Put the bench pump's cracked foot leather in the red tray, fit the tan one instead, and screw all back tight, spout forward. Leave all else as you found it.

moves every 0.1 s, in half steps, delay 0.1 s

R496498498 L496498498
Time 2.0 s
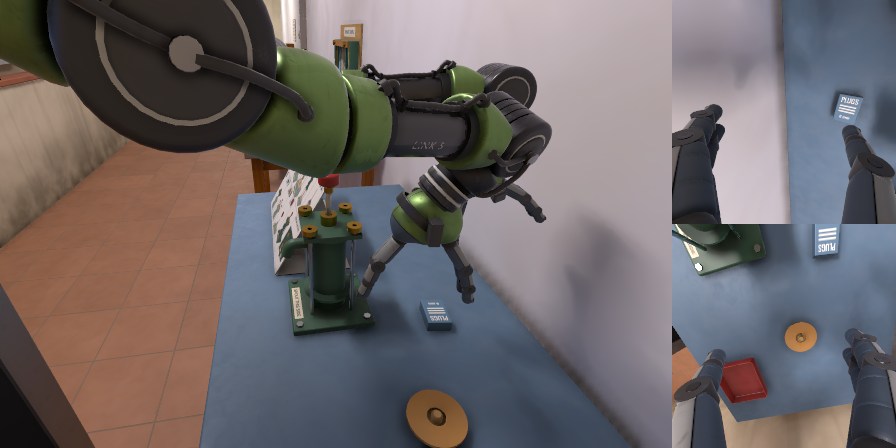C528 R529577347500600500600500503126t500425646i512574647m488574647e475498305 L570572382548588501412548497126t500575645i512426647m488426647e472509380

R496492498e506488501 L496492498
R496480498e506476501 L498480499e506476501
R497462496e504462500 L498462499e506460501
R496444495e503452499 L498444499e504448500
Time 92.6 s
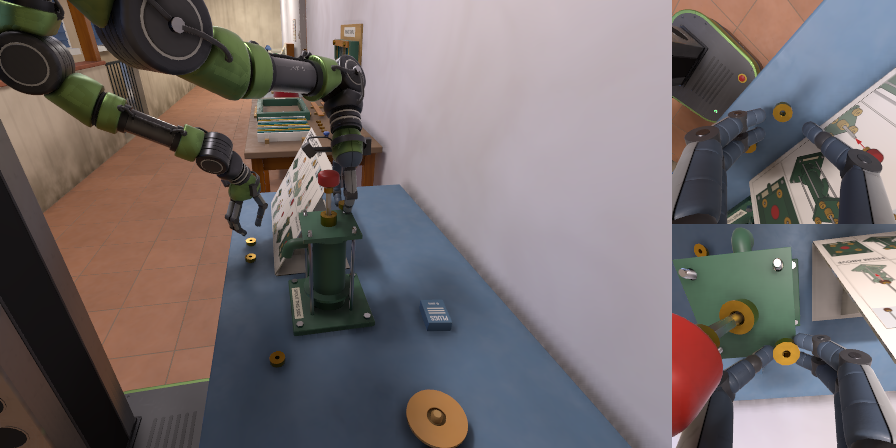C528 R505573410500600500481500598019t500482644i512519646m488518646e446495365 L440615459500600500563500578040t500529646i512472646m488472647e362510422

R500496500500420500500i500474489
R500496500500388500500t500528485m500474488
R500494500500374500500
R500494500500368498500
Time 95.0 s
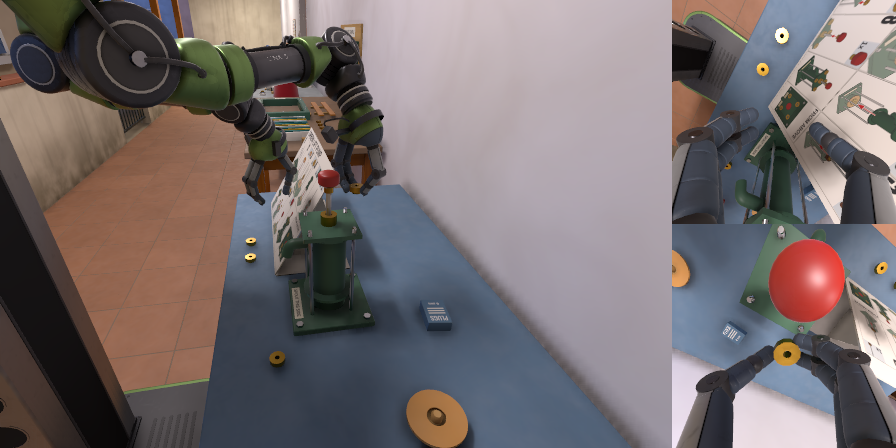C528 R515562403500600500428500569018t500483643i512518646m488518646e442502353 L466576434500600501578499563056t500537646i512464646m488464646e369512433

R564558352500490500500 L589394398498518502500
R526576348500486498500 L587394398498518502500
R488586350498484498500 L585394397498518500500
R452594357498484498500 L585398395500518500500
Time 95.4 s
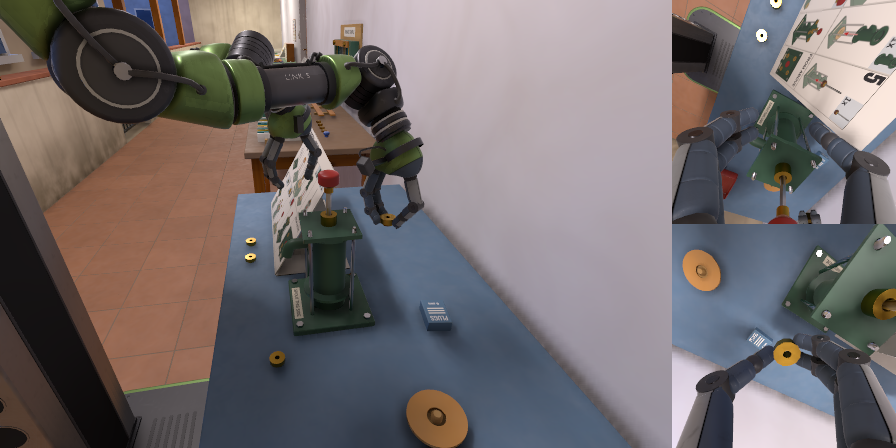C528 R525570383499600500425499566018t500483643i512518646m488518646e441505345 L479561420500600500583500556056t500537646i512464646m488464646e381513432

R427596368498484498500 L583406397500518500500
R409600381500486498500 L570442410500518500500
R396600392500488500500 L554482429498516500500
R385602404500488500500 L531524458498512500500
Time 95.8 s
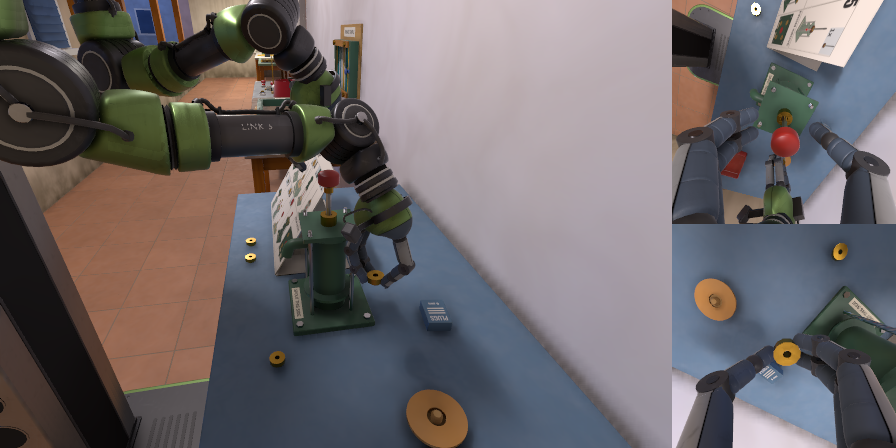C528 R516586361500600500419500559018t500483643i512518646m488518646e427511332 L493547404500600501588499548056t500537646i512464646m488464646e399513426

R379604415500488500500 L515548479
R377610425500488498500 L503542495
R381616434498488498500 L500526500
R400616448500490500500 L498510502500500500500
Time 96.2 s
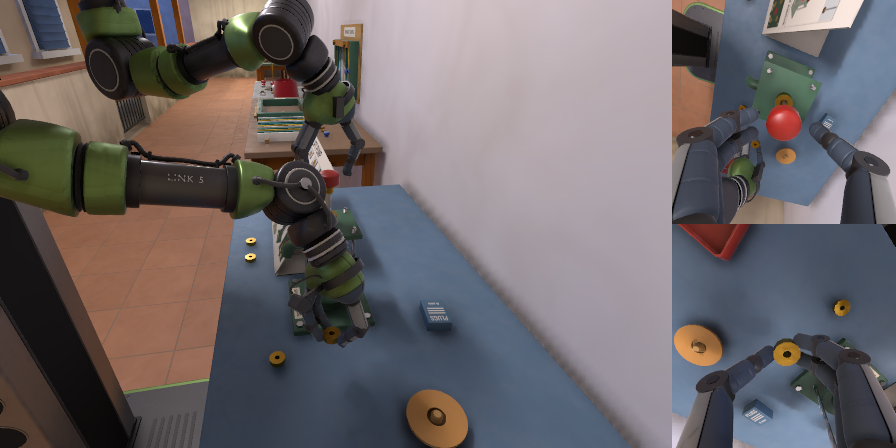C528 R498603347500600500416500554018t500483643i512518646m488518646e410513323 L497552398500600500590500543056t500537646i512464646m488464646e403512424

R424610464500492500500
R455590480t500527487i500473487m500473487 L500500500
R475566491
R490538498
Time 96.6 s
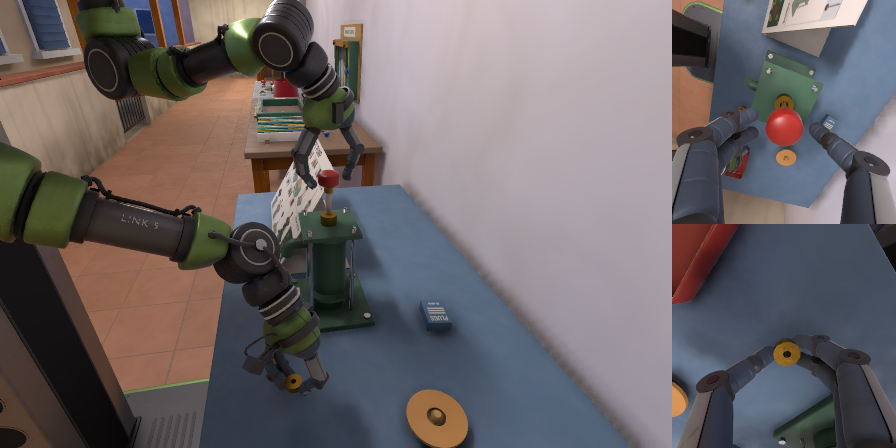C528 R484621340500600500413500550018t500483643i512518646m488518646e405513321 L497553398500600500590500543056t500537646i512464646m488464646e403512424

hold
hold
hold
hold
